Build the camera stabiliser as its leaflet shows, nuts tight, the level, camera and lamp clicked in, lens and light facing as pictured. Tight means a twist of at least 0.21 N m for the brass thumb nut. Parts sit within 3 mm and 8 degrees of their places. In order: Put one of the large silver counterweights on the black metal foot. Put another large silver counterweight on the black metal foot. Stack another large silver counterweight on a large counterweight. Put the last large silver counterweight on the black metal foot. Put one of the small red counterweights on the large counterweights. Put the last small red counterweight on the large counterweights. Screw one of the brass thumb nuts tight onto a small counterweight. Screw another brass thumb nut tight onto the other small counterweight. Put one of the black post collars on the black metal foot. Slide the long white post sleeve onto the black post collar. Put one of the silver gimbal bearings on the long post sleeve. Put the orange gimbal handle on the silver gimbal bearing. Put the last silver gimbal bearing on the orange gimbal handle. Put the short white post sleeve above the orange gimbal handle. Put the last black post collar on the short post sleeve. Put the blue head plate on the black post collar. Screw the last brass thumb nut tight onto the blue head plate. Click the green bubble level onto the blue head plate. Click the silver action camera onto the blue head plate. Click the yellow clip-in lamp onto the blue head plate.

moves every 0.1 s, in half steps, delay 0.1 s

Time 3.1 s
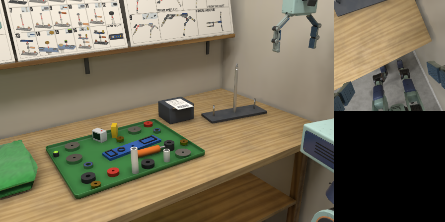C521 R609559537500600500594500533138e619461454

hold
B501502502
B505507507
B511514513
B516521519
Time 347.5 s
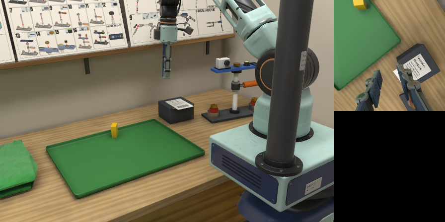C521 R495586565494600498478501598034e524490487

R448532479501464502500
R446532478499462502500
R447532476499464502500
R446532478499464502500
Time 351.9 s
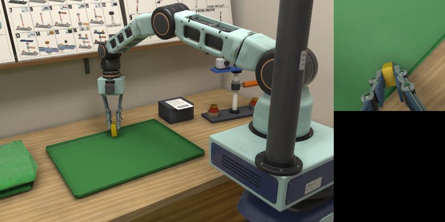C521 R447626546499599489400500505019e503525493

R538440499501532498500e516426480
R552442499501536498500
R559448496500538500500
R565456500498538499500
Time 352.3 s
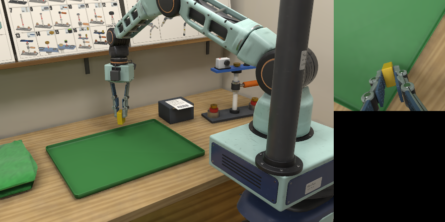C521 R457614546496599491405499531019e509508489

R570458502499538498500
R574460503499538498500
R577460501498538499500
R578464504498538499500
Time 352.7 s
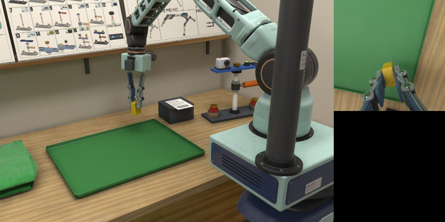C521 R473605546493599492418499557019e518494485

R581466507499538498500
R583466508501538498500e533460478
R583468508500538500500e531462478
R583468509498538499500
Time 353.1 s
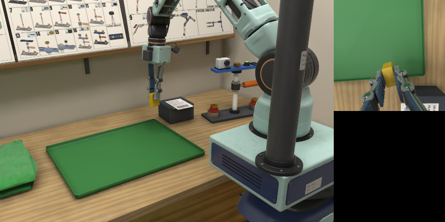C521 R491597547491599494438499578019e526484481

R583468514499538498500
R587470515499538498500
R587470515500538500500
R586468519500538500500
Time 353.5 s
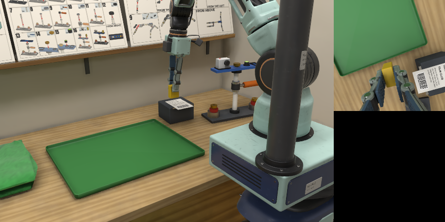C521 R510591550490599497463499593019e534478478

R584468520498536499500
R585470523499538498500
R586470525501538498500
R586468527500538500500e519494499
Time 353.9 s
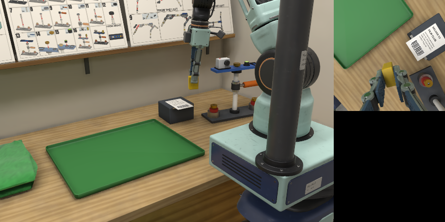C521 R528584555489599499491500600019e541475477

R585468529500538500500
R580470532500538500500
R581468536501538498500
R579470536498538499500
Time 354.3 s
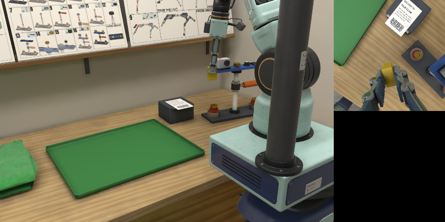C521 R547577561489599502520500598019e545475479

R576470539500538500500
R575470543501538498500
R574470547501538498500
R569474549500538500500e510524536
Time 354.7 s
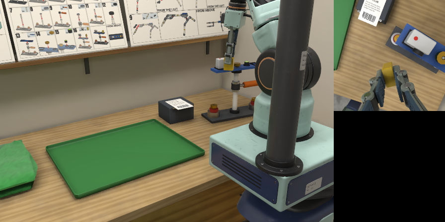C521 R563570570491599505547500588019e549478485

R566476551500538500500e511528541
R564476552500538500500e517530542
R561478555502538501500e522534546
R557482560502538501500
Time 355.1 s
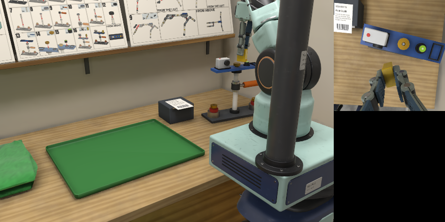C521 R577565582492599507571501570019e553485495

R553486561501538498500
R549492566501538498500
R545498567502536501500
R535510558502530501500
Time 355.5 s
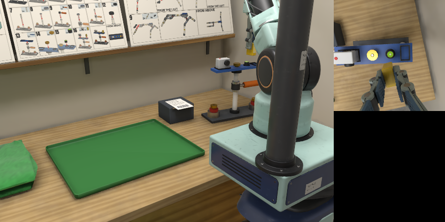C521 R588563596495600508588500548019e561498507

R526520547502524501500
R514526531502516501500
R506526516502508501500
R503516505
